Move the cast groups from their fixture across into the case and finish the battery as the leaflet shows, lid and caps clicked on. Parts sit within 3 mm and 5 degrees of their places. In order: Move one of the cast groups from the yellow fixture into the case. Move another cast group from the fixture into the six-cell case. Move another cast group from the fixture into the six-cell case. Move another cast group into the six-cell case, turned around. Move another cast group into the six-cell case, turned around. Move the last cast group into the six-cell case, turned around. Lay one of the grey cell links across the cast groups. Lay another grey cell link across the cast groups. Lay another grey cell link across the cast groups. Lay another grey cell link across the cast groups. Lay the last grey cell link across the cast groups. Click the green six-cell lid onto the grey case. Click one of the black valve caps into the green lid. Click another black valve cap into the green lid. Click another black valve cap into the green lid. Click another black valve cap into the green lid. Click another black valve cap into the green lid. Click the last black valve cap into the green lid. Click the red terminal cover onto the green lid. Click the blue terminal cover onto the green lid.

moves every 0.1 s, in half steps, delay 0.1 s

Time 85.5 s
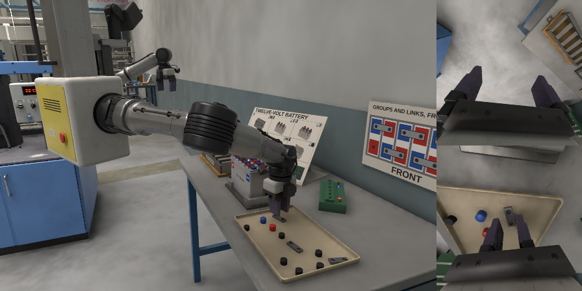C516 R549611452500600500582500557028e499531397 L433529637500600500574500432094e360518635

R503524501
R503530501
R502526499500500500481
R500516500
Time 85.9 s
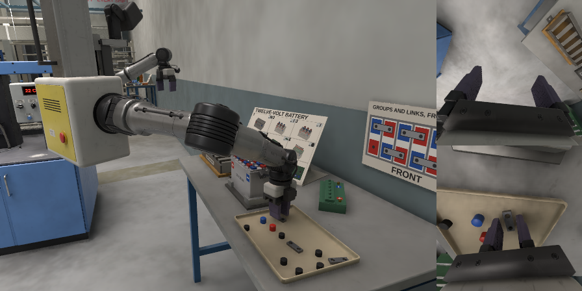C516 R549616452500600500582500557028e501532398 L433529637500600500574500432094e360518635

hold
hold
hold
hold
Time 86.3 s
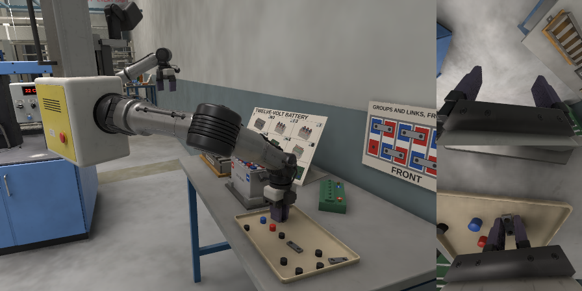C516 R549617452500600500582500558016e501532399 L433529637500600500574500432094e360518635

hold
hold
R500496500
R500482500
R500462500
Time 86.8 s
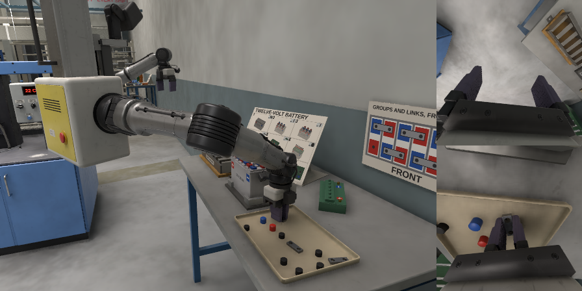C516 R549616452500600500582500558016e501532398 L433529637500600500574500432094e360518635

R500428500e480494479
R500398500e471490474
R497382508500502500500
R495380521500504500500
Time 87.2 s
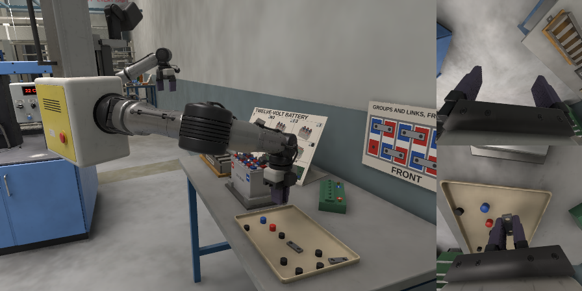C516 R549599452500600500582500557016e497530395 L433530637500600500574500432094e360518635

R487390549500508500500
R478406576501512502500
R471438599500516500500
R466464615500518500500
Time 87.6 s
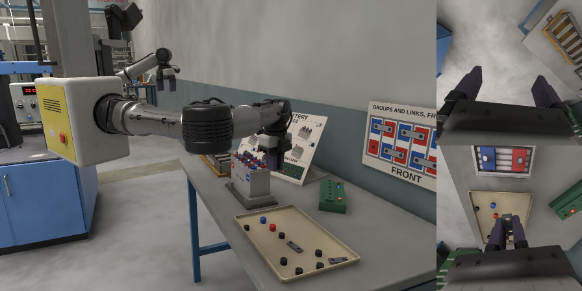C516 R545576467501600500587499550016e500531398 L433529637500600500574500432094e360518635

R463486623501520502500
R465496622501520502500
R469502612500518500500
R472504592500516500500
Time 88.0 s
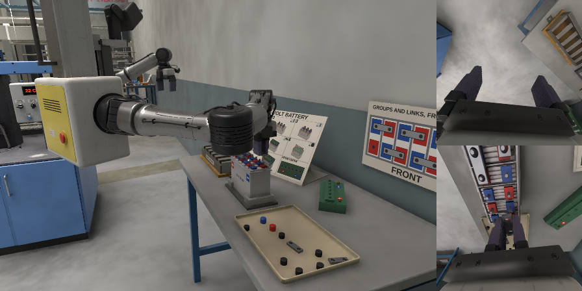C516 R538574490500600500592500538016e511534410 L433529637500600500574500432094e360518635

R482514558500510500500e527508545
R491522527
R497516508
hold
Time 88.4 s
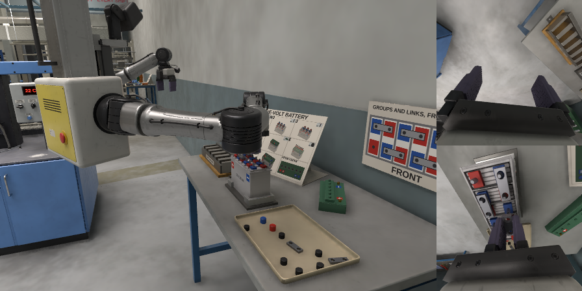C516 R535577501500600499595500532016e517537422 L433529637500600500574500432094e360518635

hold
hold
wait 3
R502506499500502500500
R502512499
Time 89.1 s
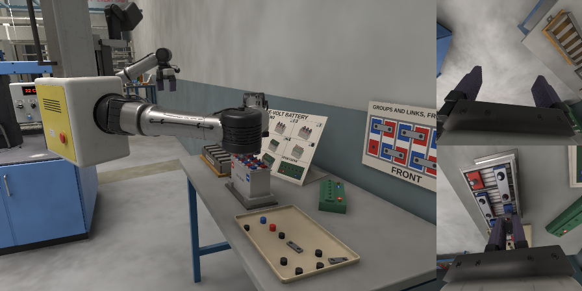C516 R535577501500600500595500533016e517537421 L433529637500600500574500432094e360518635

R502516499
R501518502
R501518502
R500518500
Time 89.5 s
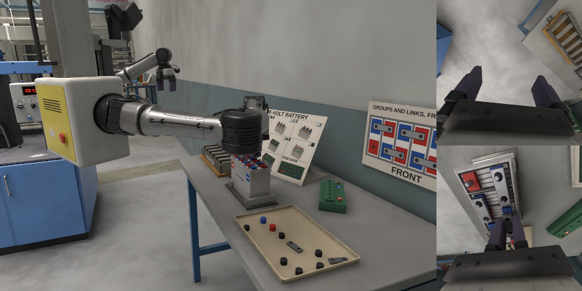C516 R535581501500600500595500532016e517538422 L433529637500600500574500432094e360518635

hold
hold
hold
R500502500500500500514
R500502500500500500508
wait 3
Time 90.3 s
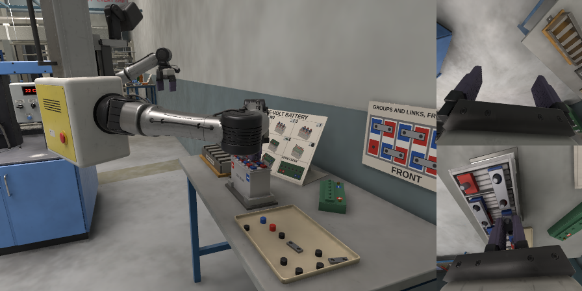C516 R535583501500600500595500532016e517538421 L434529637500600500574500432094e360518635

hold
R500500500
hold
R500490500
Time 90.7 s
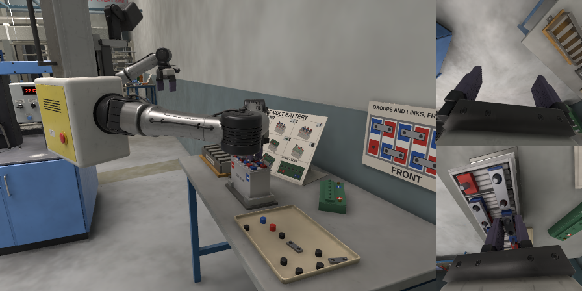C516 R535583501500600500595500532024e517538421 L433529637500600500574500432094e360518635

R500472500
R502462490500500500504
R505462470500498500500
R513472440500496500500
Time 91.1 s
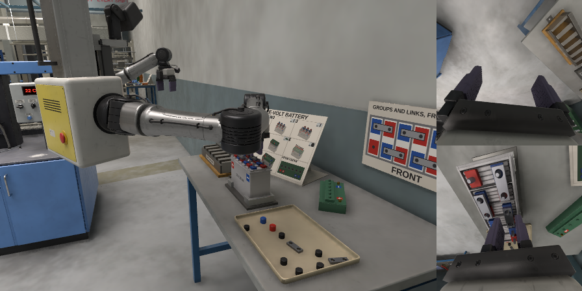C516 R535577499500600500595500532024e517537421 L434529637500600500574500432094e360518635

R519486403500494500500
R522498382500492500500
R523500372500492500500
R525500371500492500500
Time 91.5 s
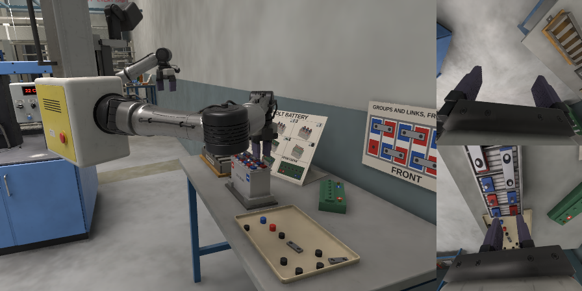C516 R540574475500600500593500537028e504532402 L433530637500600500574500432094e360518635

R525500371500492500500
R525502371498492501500e433484442
R525502371498494501500
R524510374500494500500
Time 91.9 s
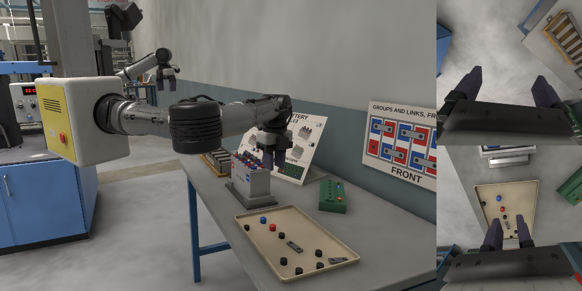C516 R545575447500600500591500542028e489527388 L433529637500600500574500432094e360518635

R522526375500492500500
R522544386500492500500
R518560411499494498500e478502487
R513572436499496498500e493510495
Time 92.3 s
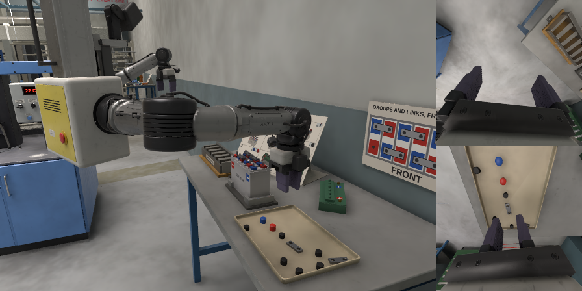C516 R550583423500600500588500547028e480525383 L433530637500600500574500432094e360518635

R509582455e499510498
R508588471
R505590484
R501580493500498500500
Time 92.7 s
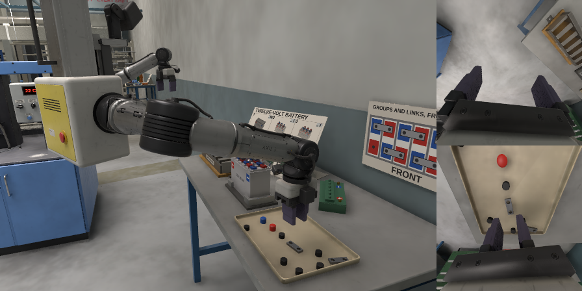C516 R551600416500600500588500548028e480527383 L433529637500600500574500432094e360518635

R499560498
R500536500
hold
R500502500
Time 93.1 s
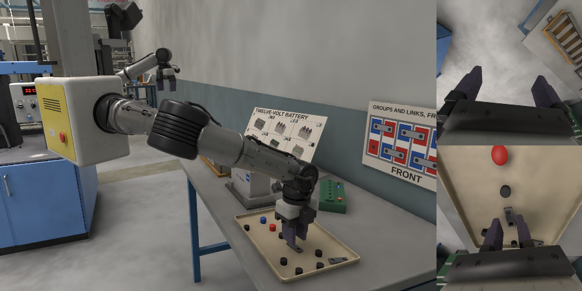C516 R551611415500600500587500549028e484528385 L433529637500600500574500432094e360518635

hold
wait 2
R502512499
R504524498500502500500
R502530499
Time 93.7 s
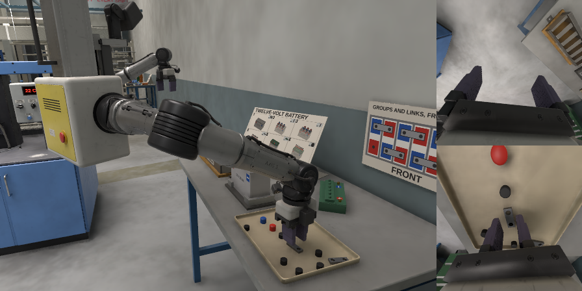C516 R551612415500600500587500549028e485528386 L433529637500600500574500432094e360518635

R500526500498502501481
R500514500
hold
hold
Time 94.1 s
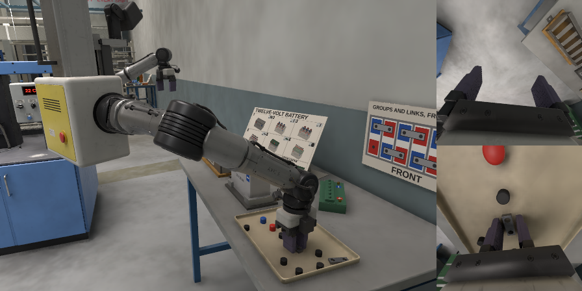C516 R552617415500600500588501547023e487529387 L433529637500600500574500432094e360518635

hold
R500500500
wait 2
R500498500
R500484500
R500464500e483502488
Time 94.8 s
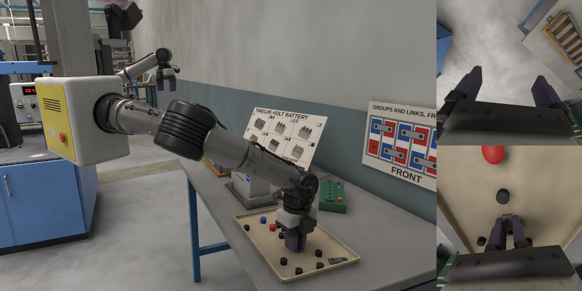C516 R552617415500600500588501547016e487529387 L433529637500600500574500432094e360518635

R500430500
R497400504
R495386516
R491384531500502500500
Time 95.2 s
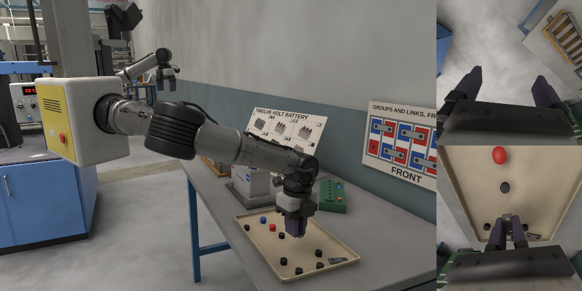C516 R551603415500600499588500547016e482528384 L433529637500600500574500432094e360518635

R485394555500504500500
R476410577501504502500e506498504
R469434600501506502500e518508509
R467458613502508499500
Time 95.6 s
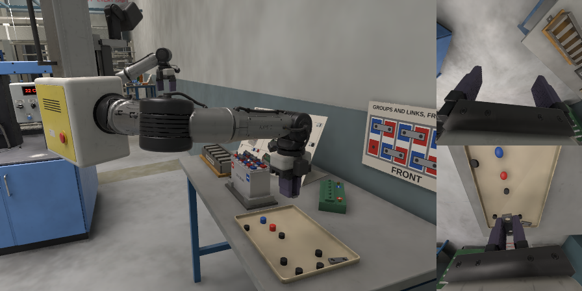C516 R548580426500600499589500545016e480525383 L433529637500600500574500432094e360518635

R464480621501508502500
R461492624501506502500
R461498624501506502500
R461500622501508502500
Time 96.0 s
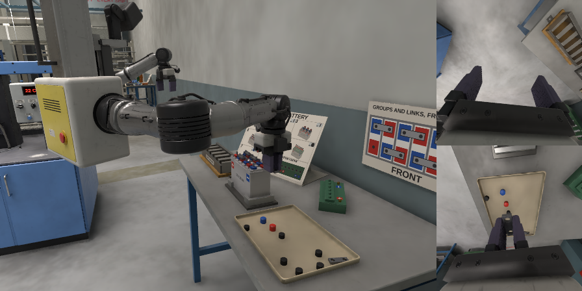C516 R541574451500600499591500540016e488527388 L433529637500600500574500432094e360518635

R461500622500508500500
R464500621502508499500
R467502608502508499500
R471506590
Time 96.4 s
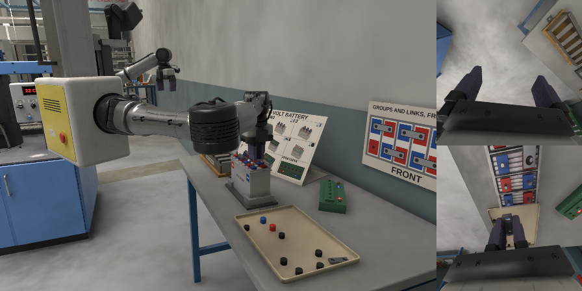C516 R532574477500600500594500535016e503531401 L433529637500600500574500432094e360518635

R480514559501502502500
R491522527501502502500
R499516507
R500506500
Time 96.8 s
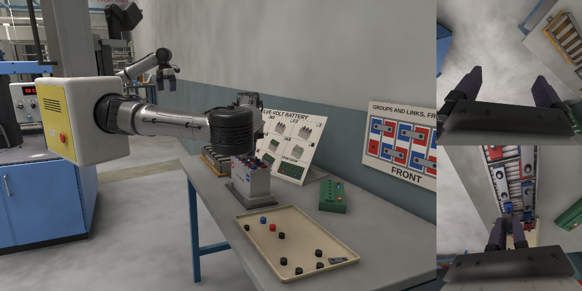C516 R528577491500600500595500532016e511535411 L433529637500600500574500432094e360518635

hold
hold
hold
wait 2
R501504502
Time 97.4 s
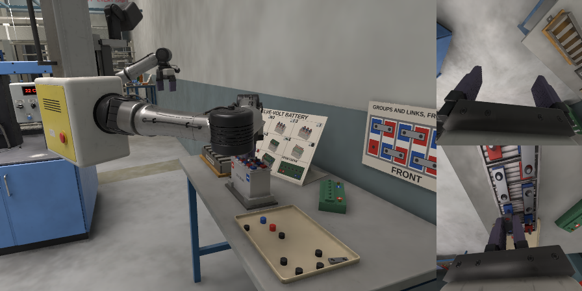C516 R528578491500600500595500532016e511535411 L433529637500600500574500432094e360518635

R501510502500502500500
R501516502
R500518500
R500518500
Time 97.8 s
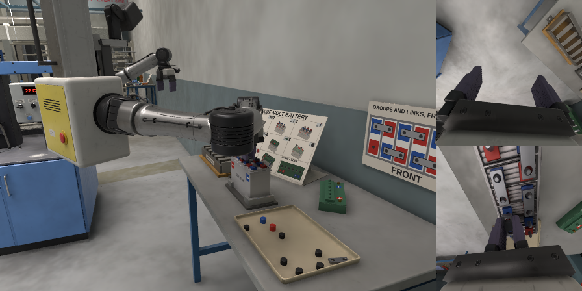C516 R528581491500600500595500531016e511535411 L433529637500600500574500432094e360518635

R500518500
hold
hold
hold
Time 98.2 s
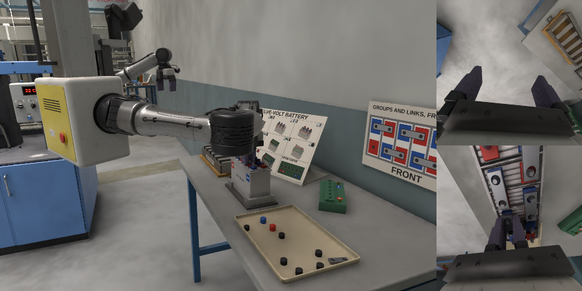C516 R528583491500600500595500531016e511536411 L433529637500600500574500432094e360518635

R500502500500500500515
R500502500500500500508
hold
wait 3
R500490500
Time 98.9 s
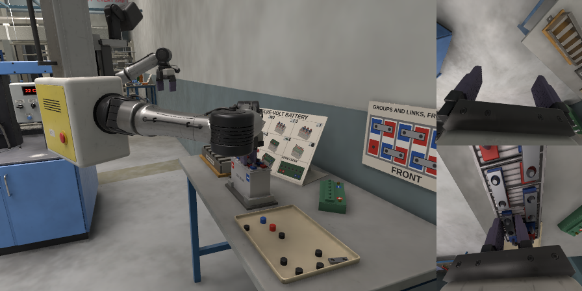C516 R528583491500600500595500531024e511536411 L433529637500600500574500432094e360518635

R500476500
R504464494500504500500
R509460482500510500500
R519468462500522500482
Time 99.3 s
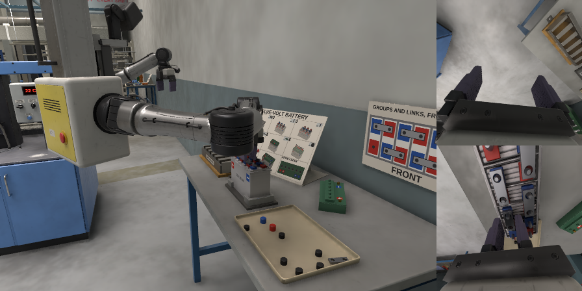C516 R529579491500600500595500530024e511535411 L433529637500600500574500432094e360518635

R533484437500538500500
R545498415500550500500
R552502398500558500500e450484440
R556500392500564500500
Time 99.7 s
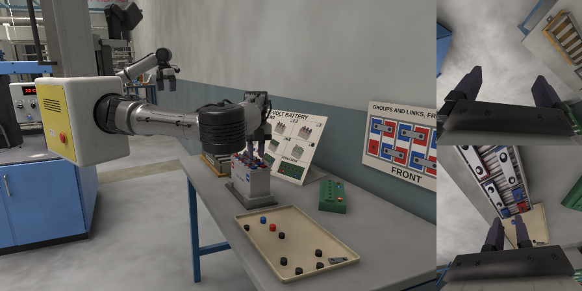C516 R537575475500600500600500499019e501531399 L433529637500600500574500432094e360518635

R557498391500566500500
R557500391499564498500
R557500391499564498500
R556500389498564501500
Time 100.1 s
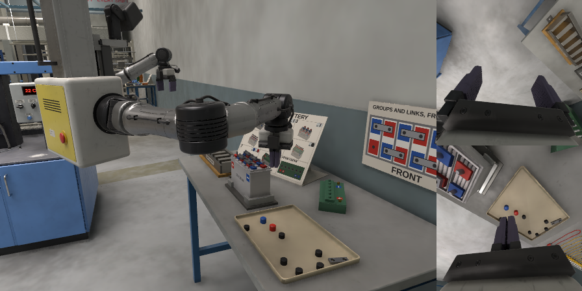C516 R549574452500600501588500453001e492527391 L433529637500600500574500432094e360518635

R557500391500566500500e481500485
R557502391499566498500
R556504392499564498500
R556516396500562500500
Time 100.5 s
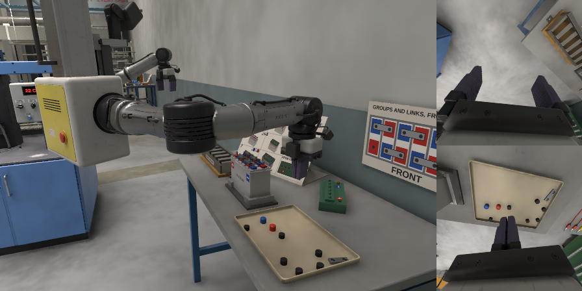C516 R561575427500600500555500416001e489527389 L433529637500600500574500432094e360518635

R554532402500558500500
R546552417497550499500
R534566438497538499500
R524576459499526498500
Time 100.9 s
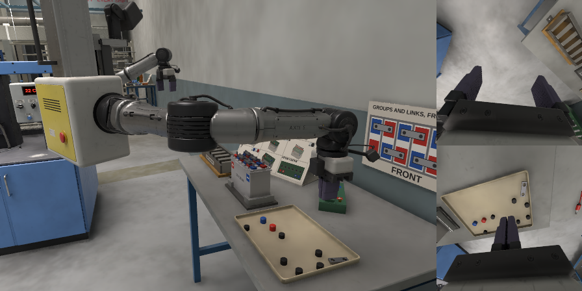C516 R571583407500600500517500401001e492528391 L434530637500600500574500432094e360518635

R516582474500516500500
R510586484500510500500
R505586493499506498500
R503574496
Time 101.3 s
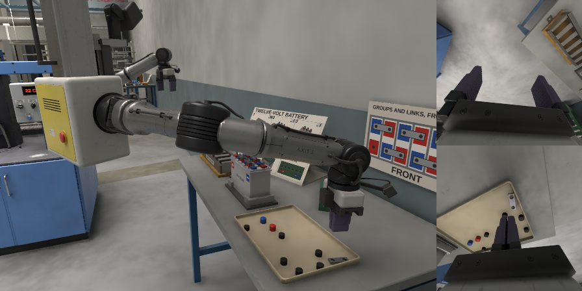C516 R574598402499600501506501400001e496530394 L433529637500600500574500432094e360518635

R502556499
R501534502
hold
R500502500
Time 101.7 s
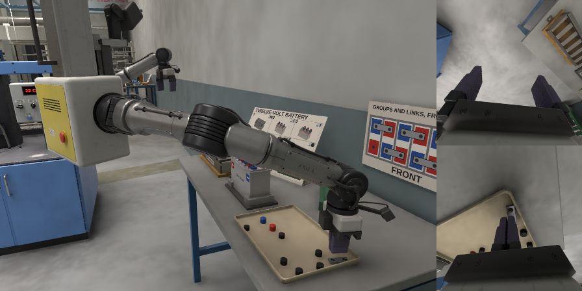C516 R575611402500600500505500400001e499532397 L433529637500600500574500432094e360518635

hold
hold
hold
R501512497
R503524496
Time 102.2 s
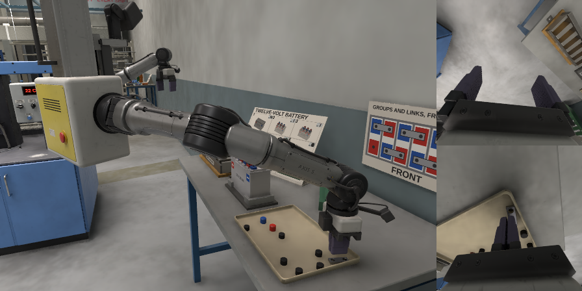C516 R575611401500600500505500400001e499532397 L433529637500600500574500432094e360518635

R502524499
R502518499
R499510498
R500504500
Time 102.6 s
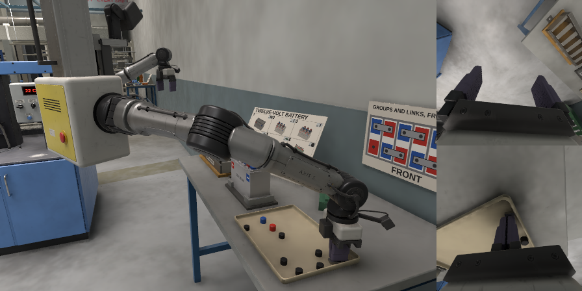C516 R575616401500600500505500400001e501534399 L434529637500600500574500432094e360518635

R496504506
R496504513
R493504521501500502500
R492504524
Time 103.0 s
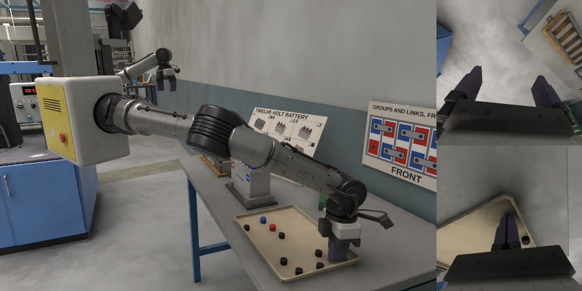C516 R575616402500600500505500400001e501534399 L434530636500600500574500432094e360518635

R493504521500500500500
R492504515
R494504510
R497502504
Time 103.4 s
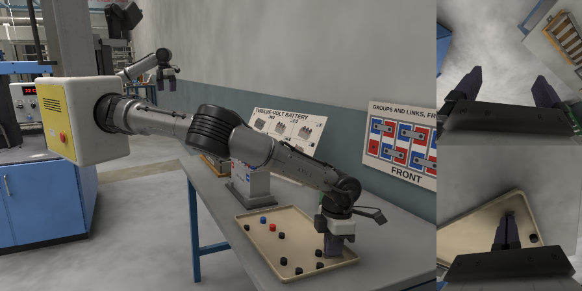C516 R573616406500600500505500400001e500533398 L434530637500600500574500432094e360518635

R498494501
R499484498500500500527
R501476493
R503476487
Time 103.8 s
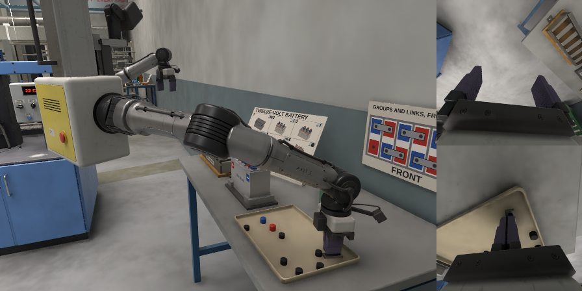C516 R573613406500600500505500400002e500532397 L433529637500600500574500432094e360518635

hold
R501496497
hold
R500500500
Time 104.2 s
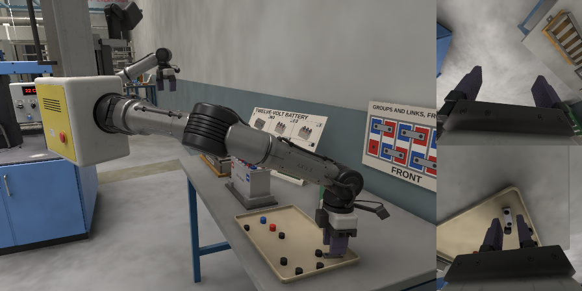C516 R573611405500600500505500400028e499532397 L433529637500600500574500432094e360518635

Re496506493
hold
hold
hold
